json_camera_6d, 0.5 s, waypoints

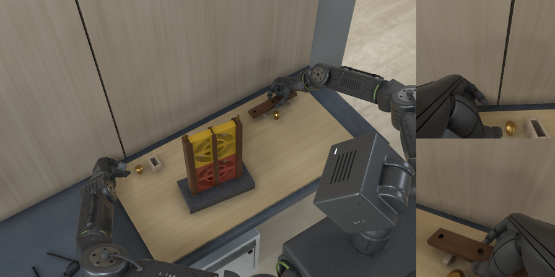R 208 -118 1652, -42 74 52, -53 -67 53, 14, tips 13 20 104, 13 57 105, 5 37 58, -8 33 52, -17 33 47. L -243 81 1455, 49 4 87, 73 53 -44, 24, tips 13 -14 105, 13 -64 105, 5 -36 62, -9 -34 55, -18 -33 50. Base. Camera 1304, -5 -59 -80
{"right": {"position": [0.208, -0.118, 1.652], "rotation": [-0.740, 0.054, -0.670, -0.526, -0.668, 0.527], "gripper": 0.014, "thumb": [0.013, 0.020, 0.104], "index": [0.013, 0.057, 0.105], "middle": [0.005, 0.037, 0.058], "ring": [-0.008, 0.033, 0.052], "little": [-0.017, 0.033, 0.047]}, "left": {"position": [-0.243, 0.081, 1.455], "rotation": [0.477, -0.848, -0.231, 0.726, 0.529, -0.439], "gripper": 0.024, "thumb": [0.013, -0.014, 0.105], "index": [0.013, -0.064, 0.105], "middle": [0.005, -0.036, 0.062], "ring": [-0.009, -0.034, 0.055], "little": [-0.018, -0.033, 0.050]}, "base": [0.000, 0.000, 0.000]}

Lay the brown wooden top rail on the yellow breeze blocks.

{"right": {"position": [0.153, -0.135, 1.550], "rotation": [-0.756, 0.035, -0.654, -0.495, -0.684, 0.536], "gripper": 0.000, "thumb": [0.014, 0.036, 0.100], "index": [0.015, 0.042, 0.101], "middle": [0.005, 0.037, 0.054], "ring": [-0.008, 0.033, 0.049], "little": [-0.017, 0.033, 0.044]}, "left": {"position": [-0.243, 0.081, 1.455], "rotation": [0.477, -0.848, -0.232, 0.726, 0.529, -0.439], "gripper": 0.024, "thumb": [0.013, -0.014, 0.105], "index": [0.013, -0.065, 0.105], "middle": [0.006, -0.036, 0.062], "ring": [-0.009, -0.034, 0.055], "little": [-0.018, -0.033, 0.050]}, "base": [0.000, 0.000, 0.000]}
